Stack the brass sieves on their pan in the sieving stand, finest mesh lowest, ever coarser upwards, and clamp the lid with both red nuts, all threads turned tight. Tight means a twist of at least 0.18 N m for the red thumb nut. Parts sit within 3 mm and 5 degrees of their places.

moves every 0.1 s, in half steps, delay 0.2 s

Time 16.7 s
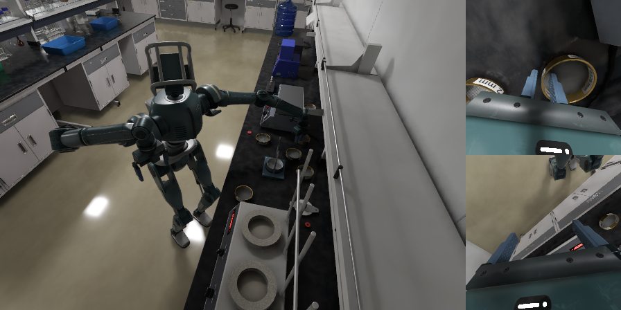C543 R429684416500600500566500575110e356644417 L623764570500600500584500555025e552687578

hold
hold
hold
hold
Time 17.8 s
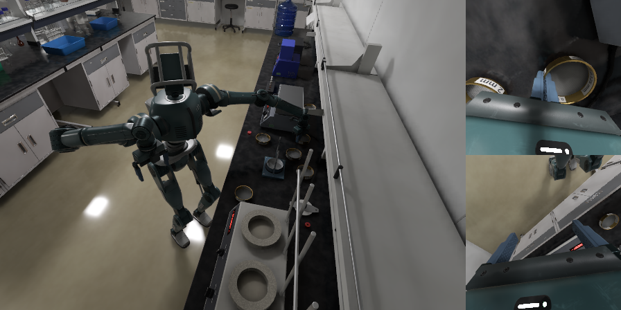C543 R429684416500600500566500575110e356644417 L623761569500600500584500555003e551684582

L423474477500512500500
L409476473500514500500
L400476468500516500500
L397476469500516500500
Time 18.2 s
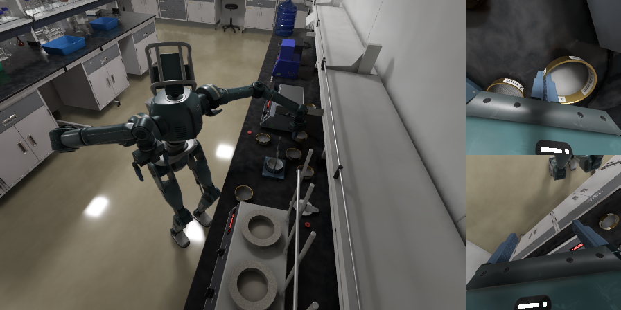C543 R429684416500600500566500575110e356644417 L610753566500600500587500549003e543679599

L398478464499516502500
L397480459499516502500
L401482452500516503500
L403482446502516501500
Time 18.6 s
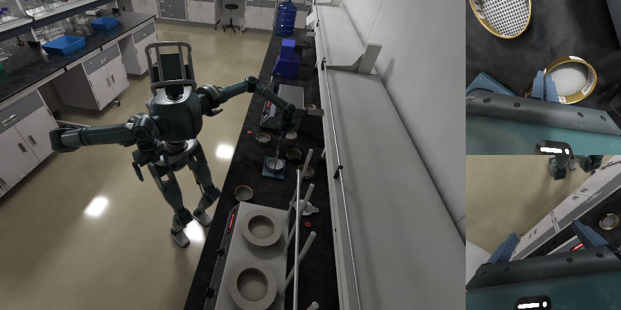C543 R429684416500600500566500575110e356644417 L588749559501600500592499538003e534679610

L407484441500516500500
L411486435499516502500
L415490430499516502500
L418490425500516500500
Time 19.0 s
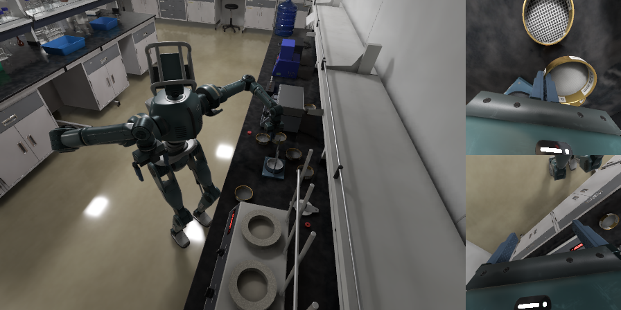C543 R429684416500600500566500575110e356644417 L568745547501600500596499528003e532679611

Re500500500 L421490422500516500500e538492456
L423492421500516503500
L440492416499516502500
L469498409500516500500
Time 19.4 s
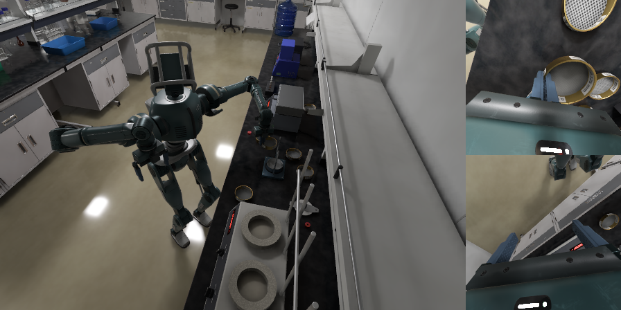C543 R429684416500600500566500575110e356644417 L551743531501600500599499516003e540677602

L511504412500516500500
L556510427500516500500e534490428
L582512450498514499500
L582510470498512499500
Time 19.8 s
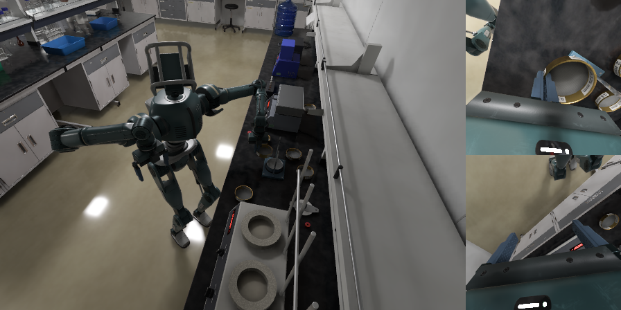C543 R429684416500600500566500575110e356644417 L548743513500600501600500504003e550676585

L563510483500508500500
L533504491
L511500498500502497500
hold
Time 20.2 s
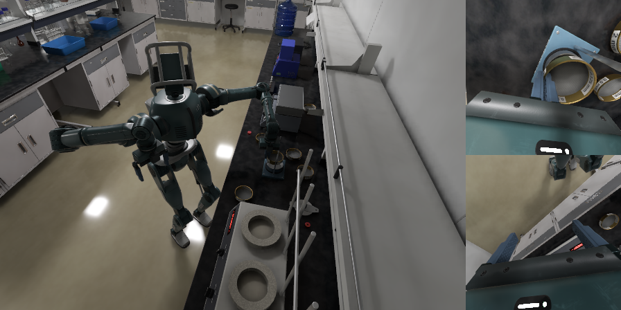C543 R429684416500600500566500575110e356644417 L563746507499600500600501497003e552676579

hold
L496518502
L495534504
L496536502
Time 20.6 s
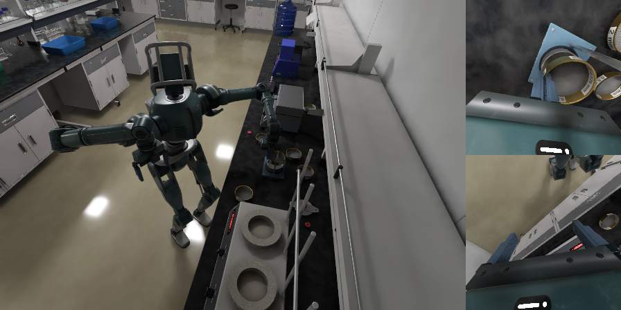C543 R429684416500600500566500575110e356644417 L564746507500600500600500496003e552676579

L500526500
L500520500
L500518500
L500510500
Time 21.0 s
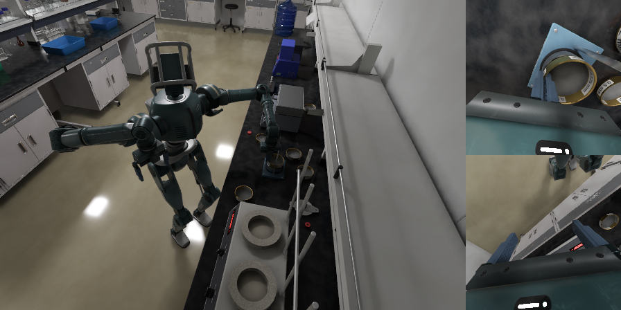C543 R429684416500600500566500575110e356644417 L563753507500600500600500496003e552679579

hold
hold
L500504500500500500521
hold
hold
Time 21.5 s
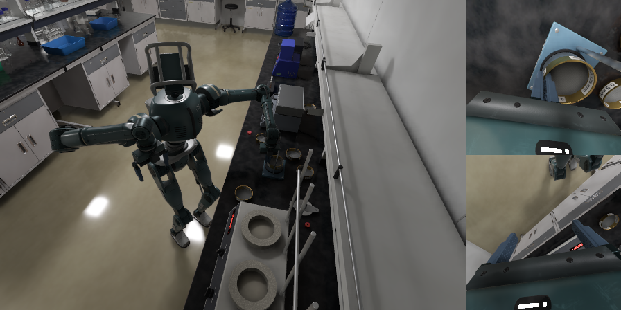C543 R429684416500600500566500575110e356644417 L563754507500600500600500496003e552679579

hold
hold
hold
L500484500
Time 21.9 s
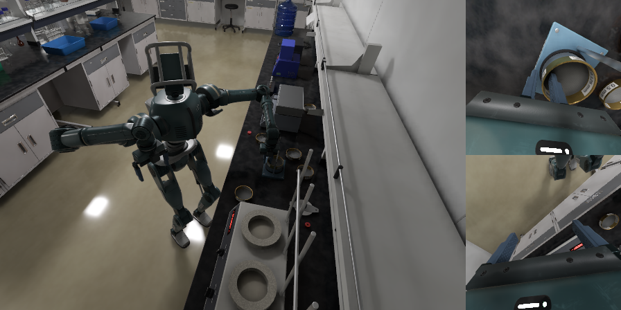C543 R429684416500600500566500575110e356644417 L563755507500600500600500496024e552679579

L497456500
L479444488
L450452467500504500500e506476475
L430470443502508501500
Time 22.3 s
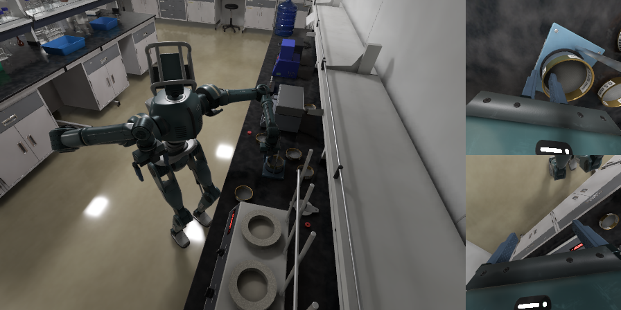C543 R429684416500600500566500575110e356644417 L562749507501600500600499497024e552677579

L429486423500508500500
L444502409500508500500
L468514399500508500500
L485522394499508502500
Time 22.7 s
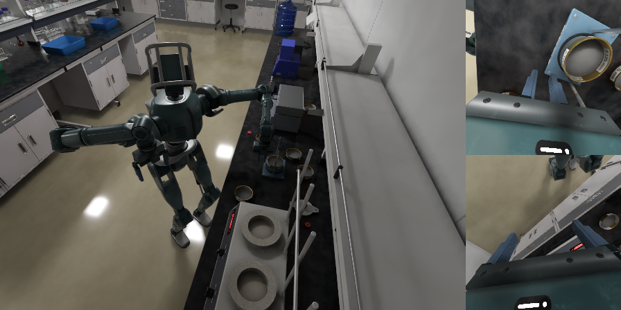C543 R429684416500600500566500575110e356645418 L549744494501600500600499492024e555675565

L490526390499508502500
L486532392500510500500e487514390
L479532395498510499500e477514393
L473532403498508499500
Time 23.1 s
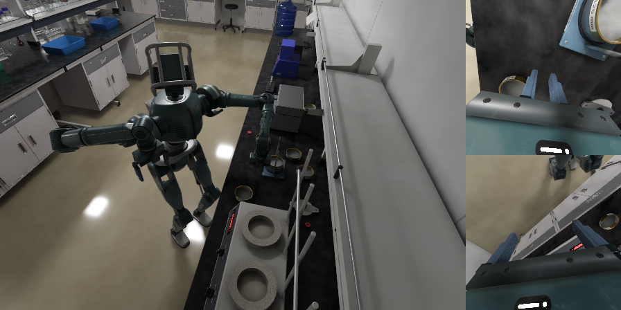C543 R429684416500600500566500575110e356645418 L545748471500600501599500486024e554678541

L471530416500506500500
L478520441500506500500
L490510473
L499502494
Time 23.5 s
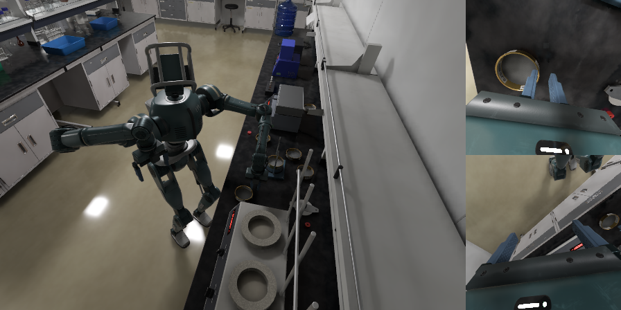C543 R429684416500600500566500575110e356645418 L540755452500600501598500480024e548682523

hold
hold
L500500500
L500502500
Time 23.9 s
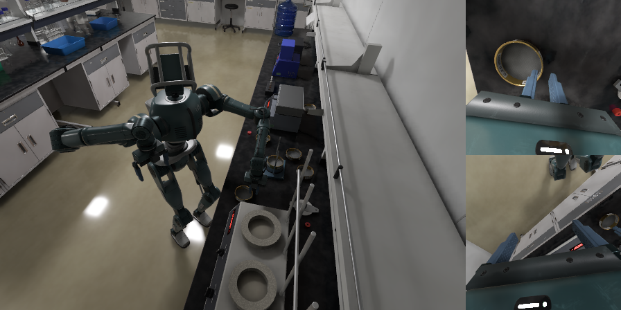C543 R429684416500600500566500575110e356645418 L539755450500600501598500479024e548682522

L500516500
L498532499
L497540500
L497538500
L500524500
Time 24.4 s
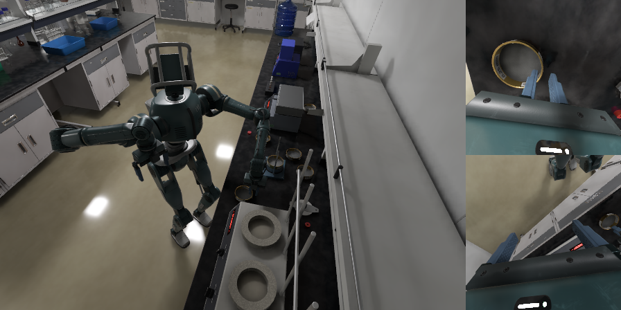C543 R429684416500600500566500575110e356645418 L539760450500600501598500479024e548685522

hold
hold
hold
hold
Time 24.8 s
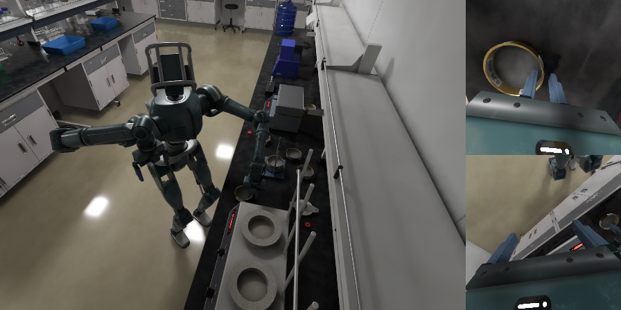C543 R429684416500600500566500575110e356645418 L539764450500600500598500479024e547687521

L500500500500500500476
hold
hold
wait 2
L500500500
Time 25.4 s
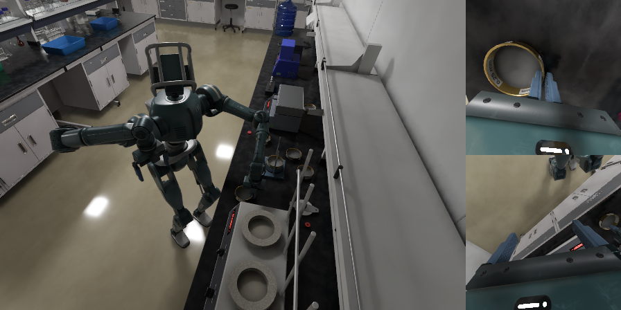C543 R429684416500600500566500575110e356645418 L539764450500600500598500479004e547687521

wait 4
L500496500
L500474503
L505448511e510468514
L514436539500502500500e522458542
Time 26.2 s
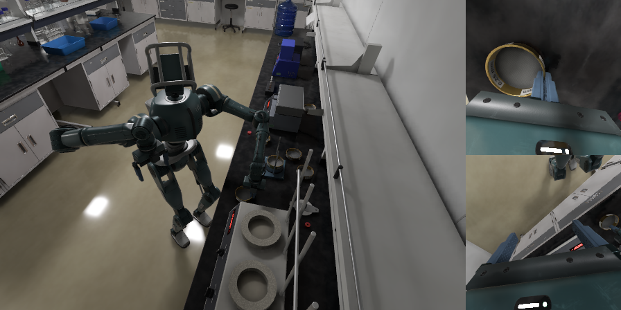C543 R429684416500600500566500575110e356645418 L539763450500600501598500479003e547686522

L525438569500506500500e532456572
L532444589500510500500
L535444593502510501500
L533444592500508503500
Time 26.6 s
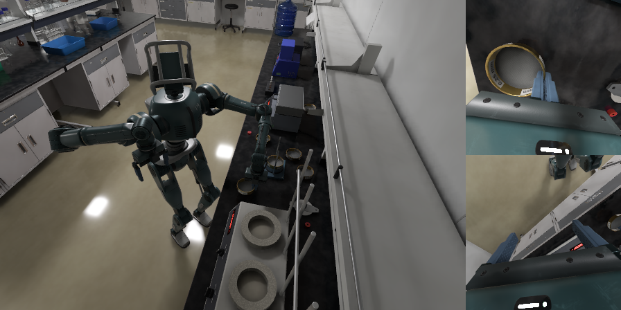C543 R429684416500600500566500575110e356645418 L542751460501600500597499476003e553678535

L533448592502508501500
L533446592500510500500e504474601
L535446593500510500500e497474594
L543452592502510501500
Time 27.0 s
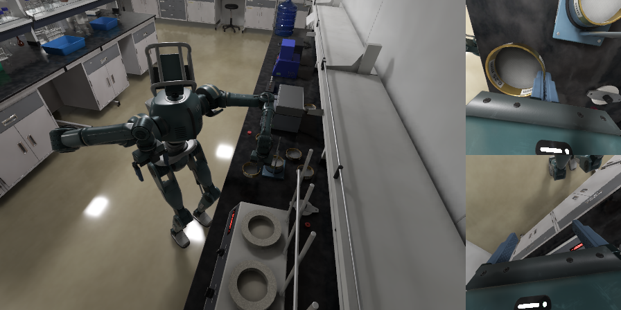C543 R429684416500600500566500575110e356645418 L549739479500600500595500470003e556673556

L556464584502510501500
L575482568502510501500
L590502549503508500500
L597526522501508498500
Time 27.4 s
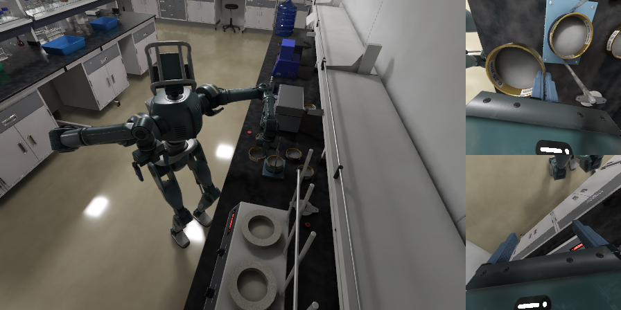C543 R429684416500600500566500575110e356644417 L560730498500600500593500462003e553671574

L596540502500508500500
L583542490500508500500e508510464
L565534487501506498500e508506461
L537520489500504497500
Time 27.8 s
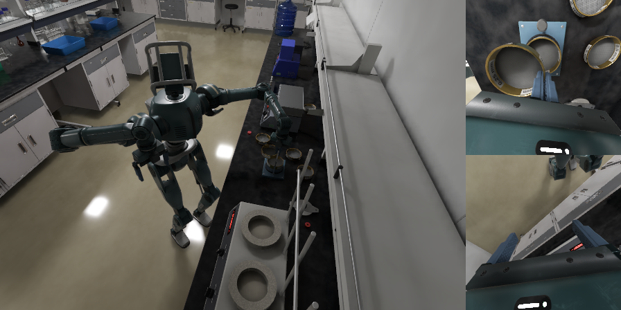C543 R429684416500600500566500575110e356644417 L579736502499600500590501457003e554674571

L512508494
hold
hold
hold
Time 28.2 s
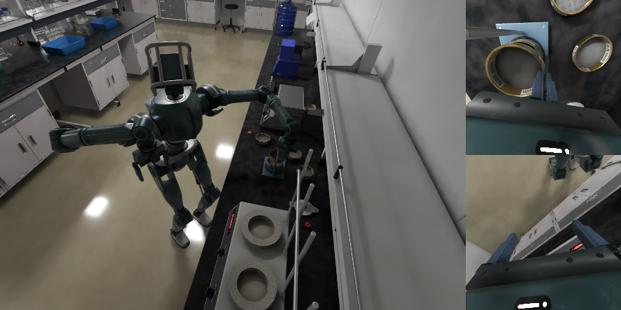C543 R429684416500600500566500575110e356644417 L586740501500600500589500455003e555675569

hold
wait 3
L497516500
L496532502
L496534502
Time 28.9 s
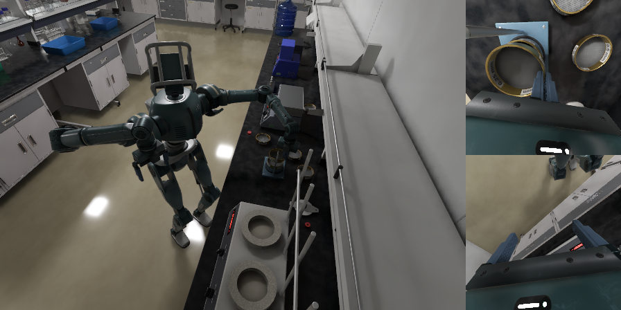C543 R429684416500600500566500575110e356644417 L586741501501600500589499455003e555675568

L500526500
L498520499
L498518499
L500510500
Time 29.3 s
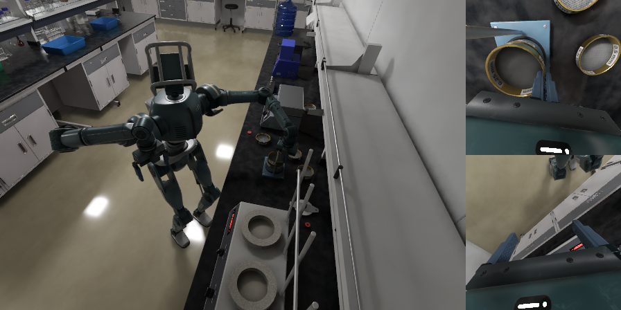C543 R429684416500600500566500575110e356644417 L585747501500600500589500455003e555677568

hold
L500502500500500500500
hold
L500502500500500500521
hold
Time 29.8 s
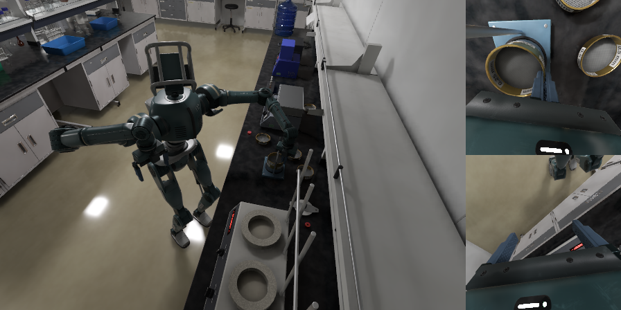C543 R429684416500600500566500575110e356644417 L585748501500600500589500455003e555678568

hold
hold
L500496500
L500476500
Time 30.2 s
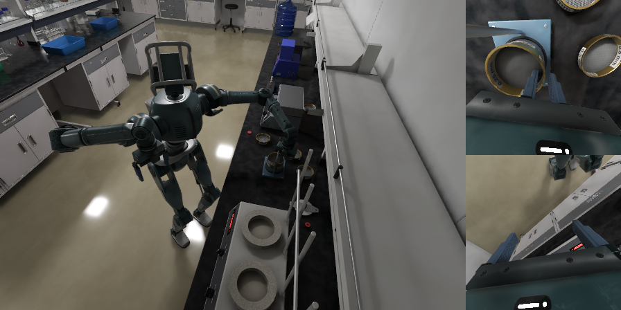C543 R429684416500600500566500575110e356644417 L585749501500600500589500455024e555678568

L504454501
L524440500
L545446502
L562484502e504492471
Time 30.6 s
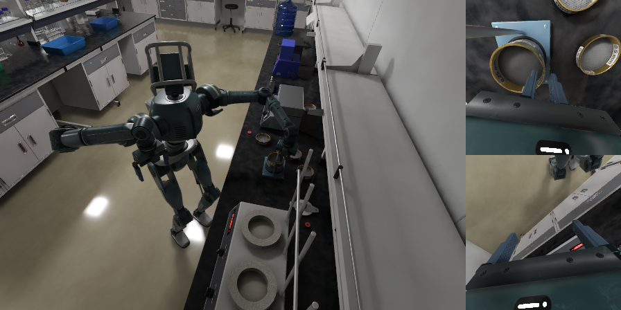C543 R429684416500600500566500575110e356644417 L586742501500600500589500455024e555676568

L571530504e506508457
L573562505
L565572505
L555568505
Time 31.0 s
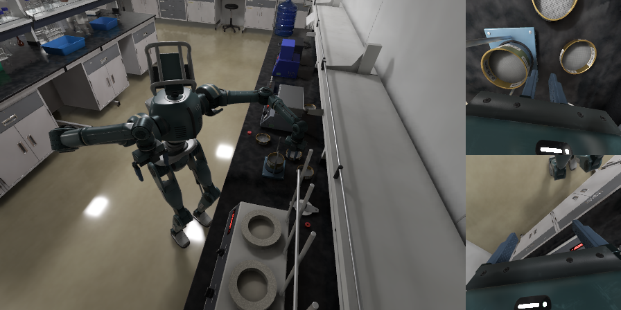C543 R429684416500600500566500575110e356645417 L600742502500600500589500455024e556677560

L544558504
L526536501
hold
hold
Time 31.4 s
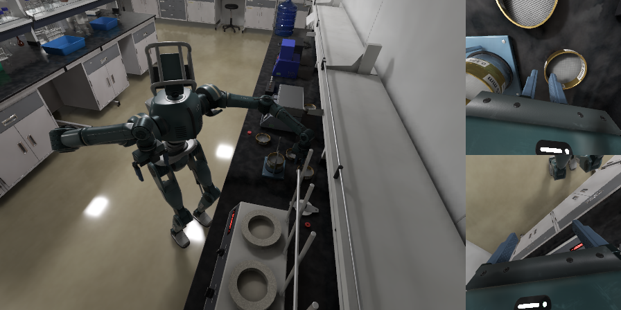C543 R429684416500600500566500575110e356644418 L610755503499600500589501455024e555684551

hold
L498516499
L498534499
L497544498
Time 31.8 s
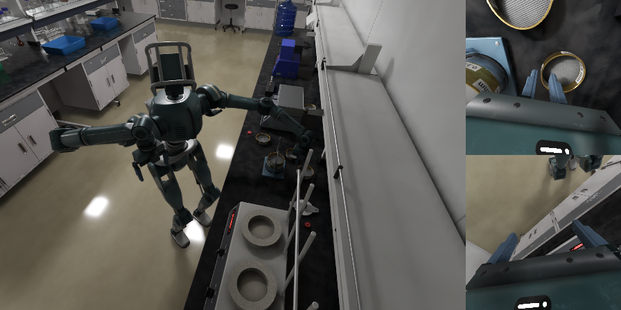C543 R429684416500600500566500575110e356644417 L611756503500600500589500455024e555685551

L500540497
L501524498
L500508500
hold
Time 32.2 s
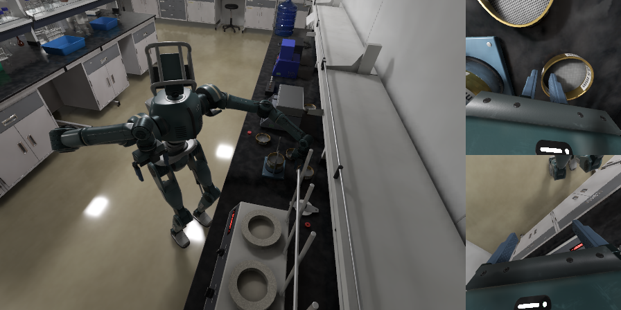C543 R429684416500600500566500575110e356644417 L610764502500600500589500455024e555689549

hold
L500500500500500500476
hold
hold
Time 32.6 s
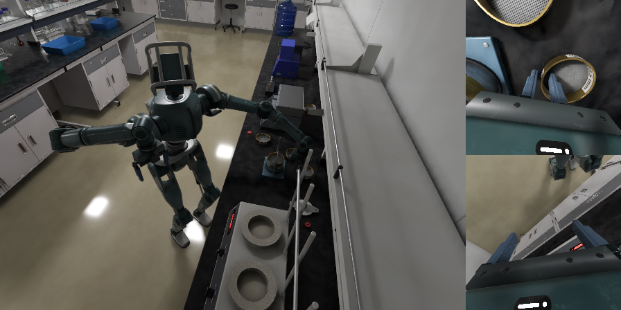C543 R429684416500600500566500575110e356644417 L610764502500600500589500455024e555689549

hold
hold
hold
hold
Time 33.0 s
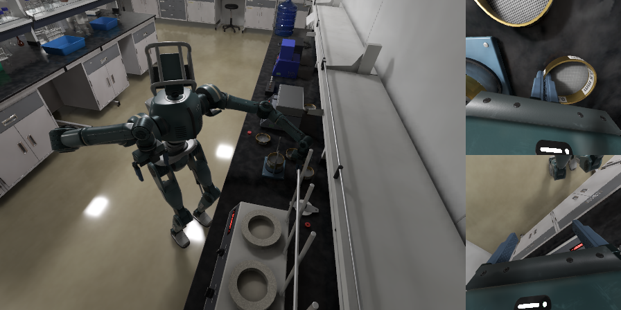C543 R429684416500600500566500575110e356644417 L610764502500600500589500455002e555689549

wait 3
L500496500
L498472499
L492442497e506464519
L470420491e506452541
L444412485e505448552
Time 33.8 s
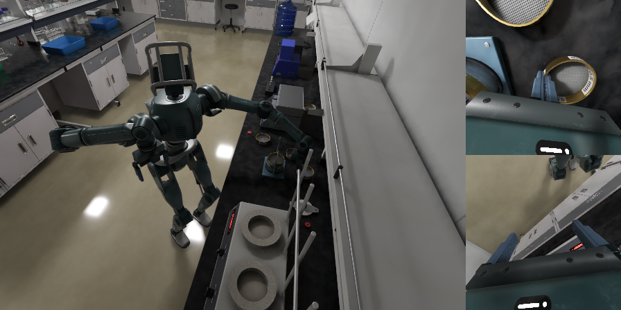C543 R429684416500600500566500575110e356644417 L610761502500600500589500455002e555685551

L429414496e501454562
L424414510e496456568
L417426527e491468579
L410440537e486474578
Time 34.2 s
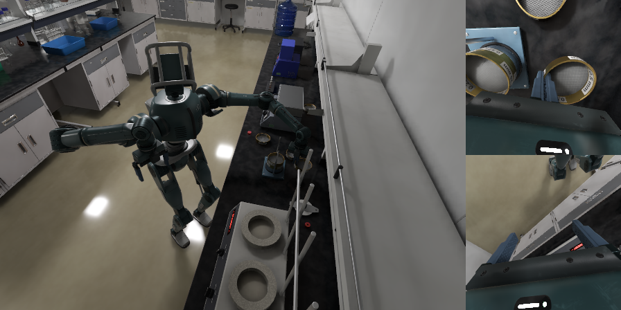C543 R429684416500600500566500575110e356644417 L598743501500600500589500455002e555675563

L402464538
L395488534
L401502526
L416510519
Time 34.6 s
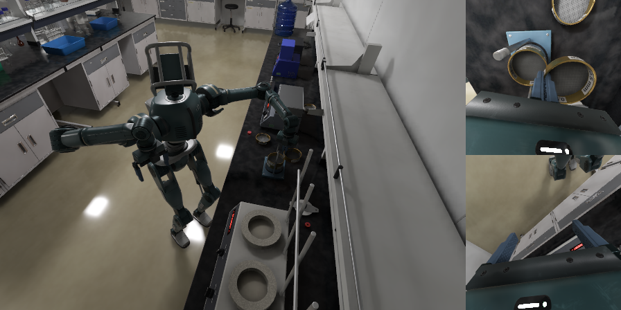C543 R429684416500600500566500575110e356645418 L579732507500600500589500455002e552672579

L448510512
hold
hold
hold
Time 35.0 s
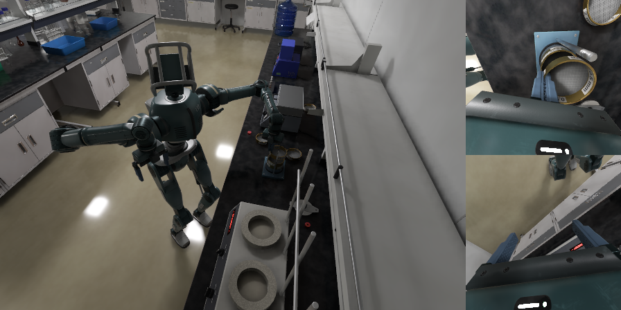C543 R429684416500600500566500575110e356645418 L564734511500600500589500455002e550673584

hold
L499518502
L499536502
L499538504
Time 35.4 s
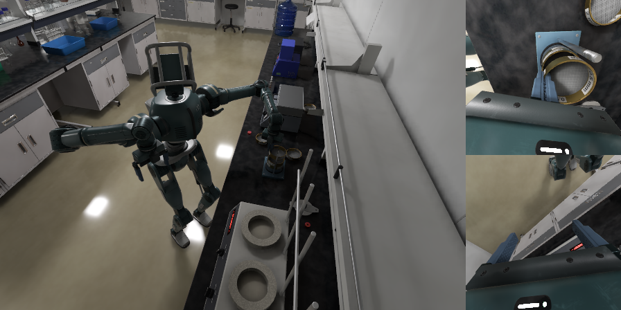C543 R429684416500600500566500575110e356645418 L564734511500600500589500455002e550674584

L502526501498500499500
L500522500
L498520499
hold
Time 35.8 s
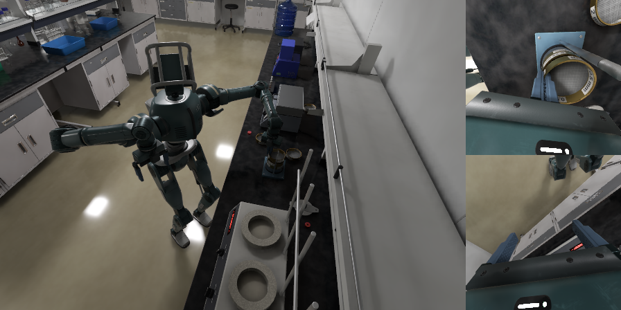C543 R429684416500600500566500575110e356645418 L564741511500600500589500455002e550676584

hold
hold
L500506500500500500522
hold
hold
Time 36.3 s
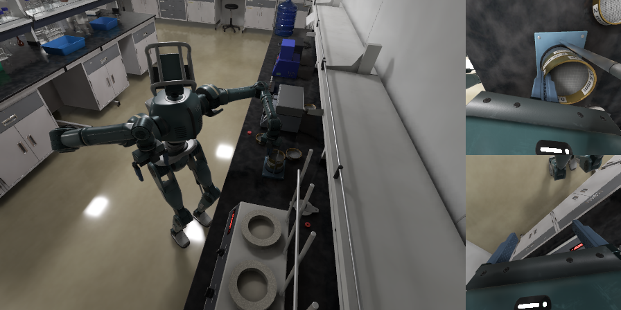C543 R429684416500600500566500575110e356645418 L564743511500600500589500455002e550676584

hold
hold
hold
L499484502
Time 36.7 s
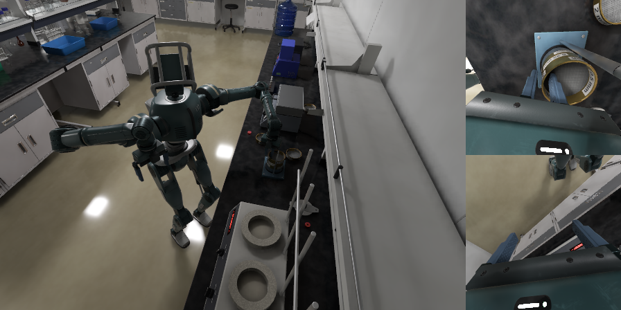C543 R429684416500600500566500575110e356645418 L564743511500600500589500455024e550676584

L500458503e498484503
L495438521e489476522
L488436555
L486444586
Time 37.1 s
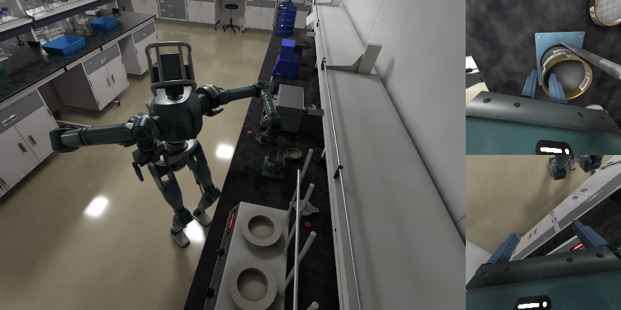C543 R429684416500600500566500575110e356644418 L564736513500600500589500455024e549673586

L490452598
L502456602
L514458601
L530458600
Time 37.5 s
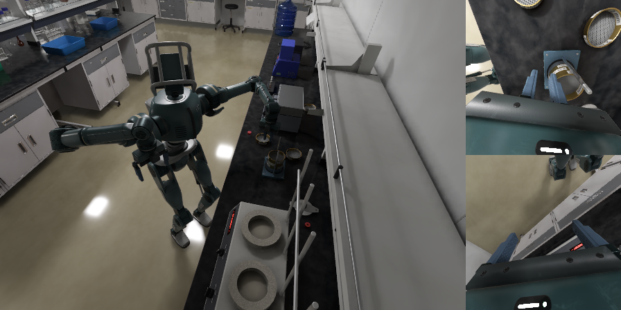C543 R429684416500600500566500575110e356645418 L562725532500600499589499455024e539675604

L542458596
L554460590
L563462584
L568462580
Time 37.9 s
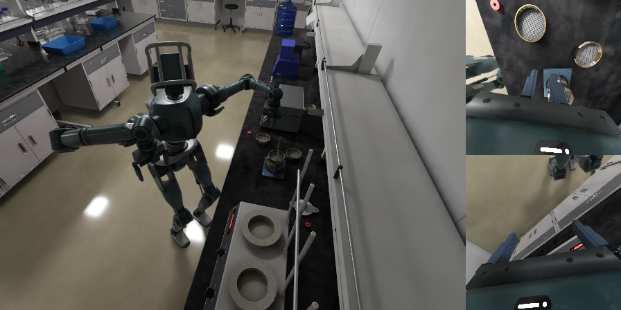C543 R429684416500600500566500575110e356645417 L570716552500600499589500455024e530678614

L568462580
L563464574
L554470563
L537480541
